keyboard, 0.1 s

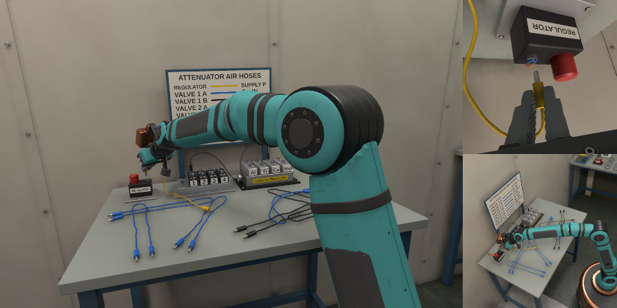R -325 264 933, -59 60 54, -67 1 -74, 11. Camera 380, -1 24 97, 100 4 0

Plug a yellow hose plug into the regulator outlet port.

> x11
